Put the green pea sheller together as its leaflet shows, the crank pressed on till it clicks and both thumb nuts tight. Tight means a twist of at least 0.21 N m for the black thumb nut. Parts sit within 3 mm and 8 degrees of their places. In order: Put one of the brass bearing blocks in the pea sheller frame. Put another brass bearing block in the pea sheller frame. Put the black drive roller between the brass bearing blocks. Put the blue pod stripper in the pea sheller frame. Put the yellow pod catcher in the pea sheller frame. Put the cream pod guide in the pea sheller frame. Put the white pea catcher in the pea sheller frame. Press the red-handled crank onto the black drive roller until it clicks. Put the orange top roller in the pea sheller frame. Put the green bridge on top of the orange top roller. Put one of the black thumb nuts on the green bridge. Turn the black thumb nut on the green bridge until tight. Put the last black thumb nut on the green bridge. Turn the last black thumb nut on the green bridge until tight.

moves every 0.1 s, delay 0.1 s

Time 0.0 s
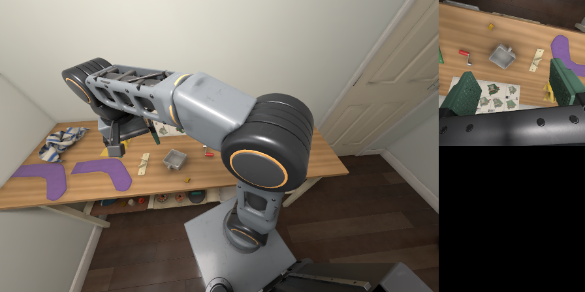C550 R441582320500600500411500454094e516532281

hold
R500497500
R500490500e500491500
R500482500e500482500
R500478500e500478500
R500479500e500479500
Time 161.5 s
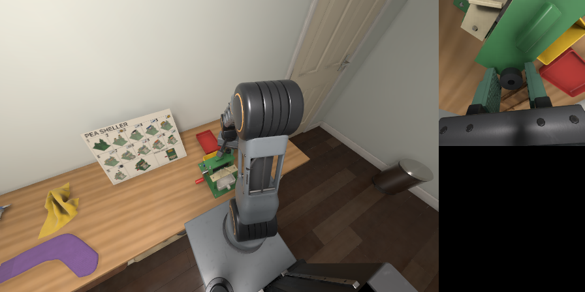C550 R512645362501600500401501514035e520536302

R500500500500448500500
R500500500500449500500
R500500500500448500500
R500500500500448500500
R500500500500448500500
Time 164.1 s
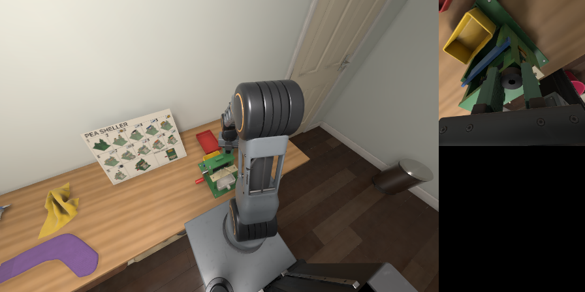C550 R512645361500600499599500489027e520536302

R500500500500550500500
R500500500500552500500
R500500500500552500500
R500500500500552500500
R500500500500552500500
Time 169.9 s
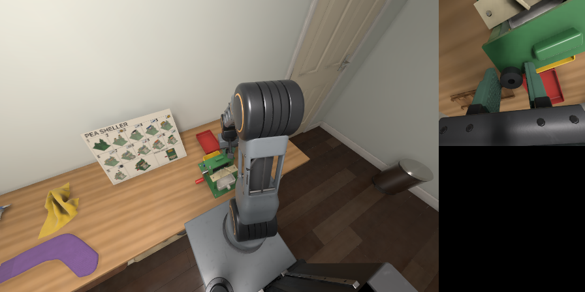C550 R512645361500600500404500470035e520536302

R501500500500447500500
R500500500500450500500
R500500500500469500500
R500500500500489500500
hold
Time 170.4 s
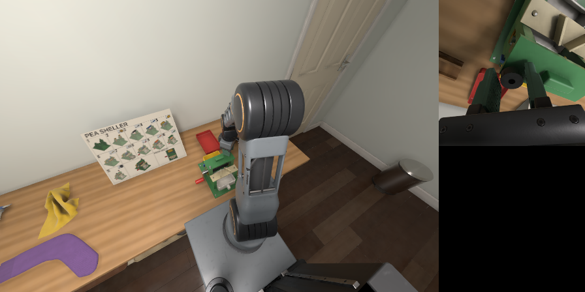C550 R512645361500600500461500408035e520536302

R500500500500500500465
hold
hold
hold
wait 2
R500500500500504500500
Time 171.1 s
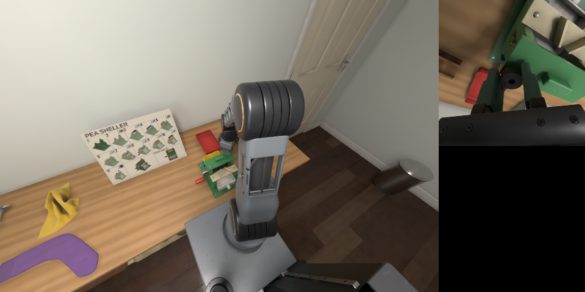C550 R512645361500600500462500407027e520536302

R500500500500522500500
R500500500500541500500
R500500500500551500500
R500500500500553500500
R500500500500553500500
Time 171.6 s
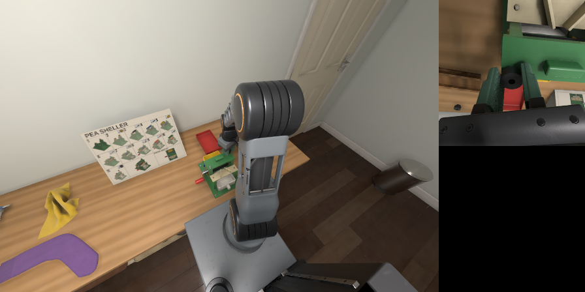C550 R512645361500600500421500438026e520536302

R500499500500553500500
R500499500500553500500
R500499500500553500500
R500499500500553500500
R500499500500552500500
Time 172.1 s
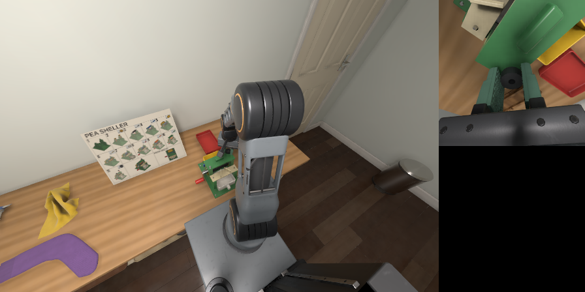C550 R512645361500600500405500532026e520536302

R500499500500553500500
R500499500500554500500
R500499500500553500500
R500499500500553500500
R500499500500554500500
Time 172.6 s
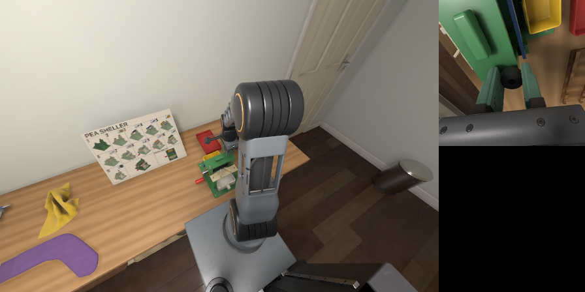C550 R512645361500600500473501596026e520536302

R500499500500550500500
R500499500500533500500
R500500500500513500500
hold
hold
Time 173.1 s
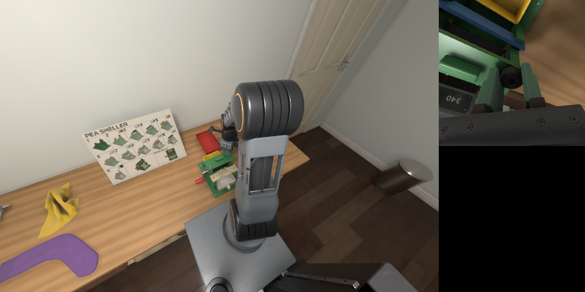C550 R512645361500600499539501592027e520536302

R500500500500501500500
R500500500500503500500
R500500500500515500500
R500500500500526500500
R500500500500520500500
R500500500500509500500
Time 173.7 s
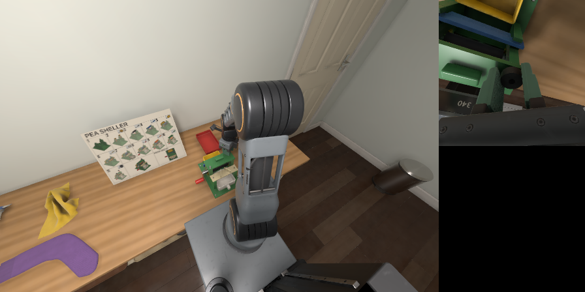C550 R512645361500600499556500583027e520536302

hold
hold
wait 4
R500501500500501500512
hold
hold
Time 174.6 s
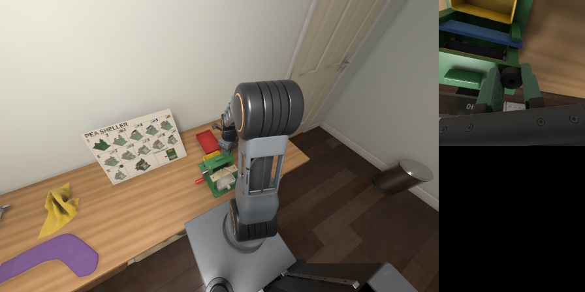C550 R512645362500600499561500579026e520536303

hold
R500500500500501500500
hold
hold
hold
R500493500
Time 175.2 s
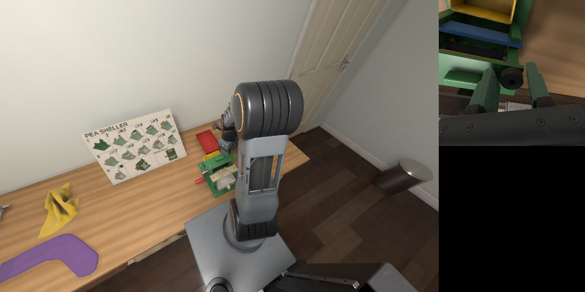C550 R512646361500600499562500578038e520536303

R500486501500499500506
R501481504500497500500
R501482510500493500500
R502490522500485500500
R502500533500477500500
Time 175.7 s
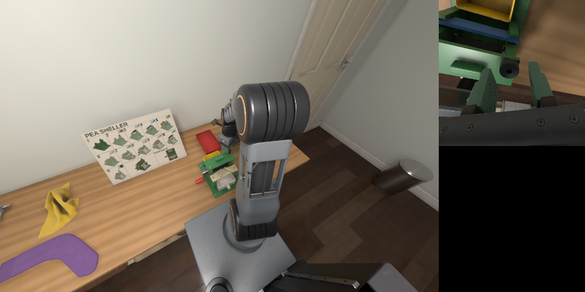C550 R512639364500600500558500581044e520535299

R503507544501469500500
R504511550503464500500
R504514553505462500500
R503517554507462500500
R503519554510463499500
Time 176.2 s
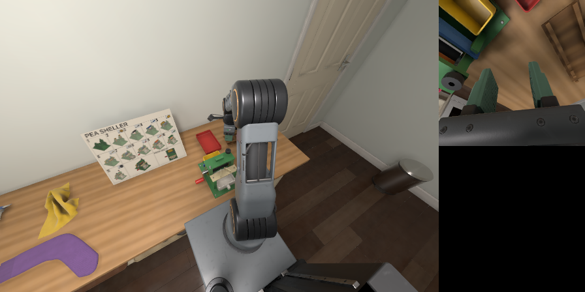C550 R514642387500600503504497600044e520543317

R504521554513463498500
R503522554514463497500
R503522554514464496500
R503522555514464494500
R503522554514465493500
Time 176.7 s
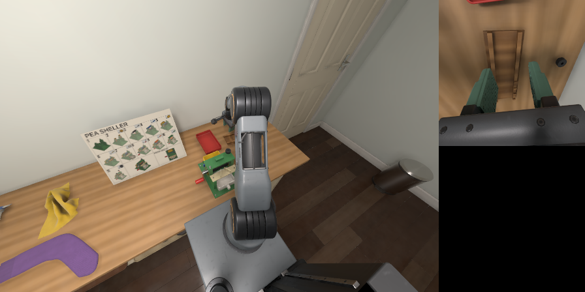C550 R516653416495597522440480577044e521558335

R503522554515465491500
R503522553516466490500
R504521553516467488500
R504521552516467487500
R503518546515472488500
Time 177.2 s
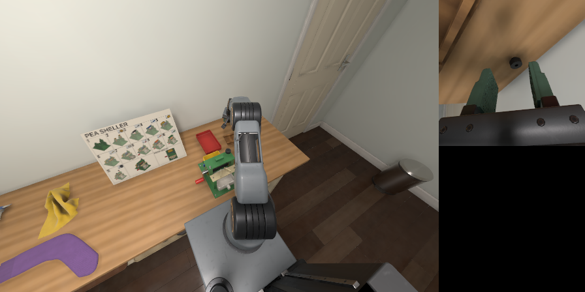C550 R518665445491590542404482519044e522580350

R502515539513477489500
R501510527509484492500
R501506516506491495500
R501502508503496497500
hold
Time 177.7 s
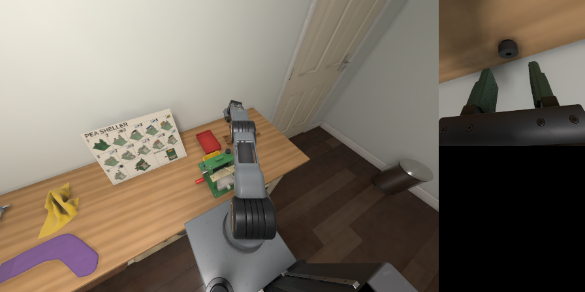C550 R519672463488583554402499480044e524604355

hold
hold
R499504500
R499510500501500501500
R499516500
